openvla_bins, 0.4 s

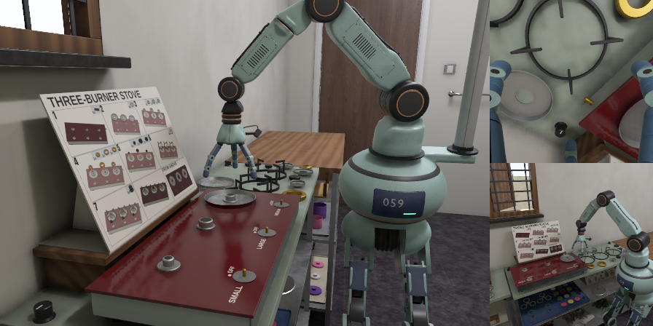R -41 25 1203, -1 98 22, -10 22 -97, 142, tips 0 -84 146, 72 41 145, -72 41 146. Base. Camera 408, 0 -97 -23

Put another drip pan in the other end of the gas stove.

113 118 200 128 128 128 255 128 128 128 128 128 128 128 128 128 128 128 128
